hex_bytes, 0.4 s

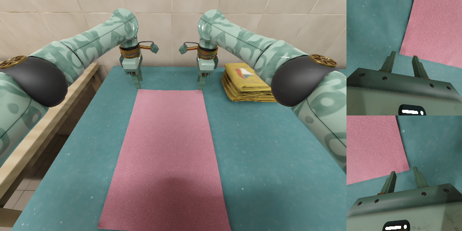R 115 343 485, -1 100 5, 2 -5 100, 45. L -147 341 490, 2 100 5, -1 5 -100, 45. Base. Head 0 49. Camera 399, 0 75 66, 100 0 0

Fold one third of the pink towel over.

7D280F94887B7E78199DE8157DF95479B802813977800800800800800
